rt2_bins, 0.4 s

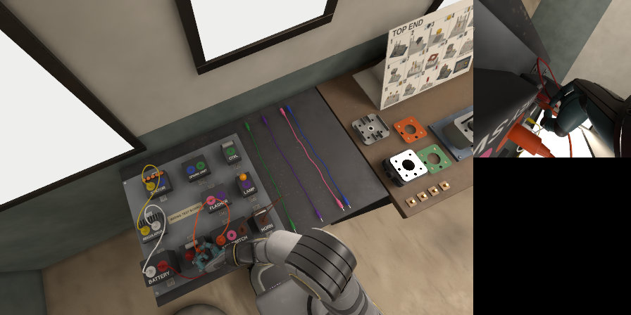R 373 282 77, 81 47 -34, -51 86 -1, 2, tips 16 27 91, 16 47 92, 6 37 54. Base. Camera 282 130 901, 35 -11 -93, -45 -89 -6

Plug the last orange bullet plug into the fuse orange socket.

0 128 128 126 128 128 128 255 128 128 128 128 127 128 128 128 128 128 128 128
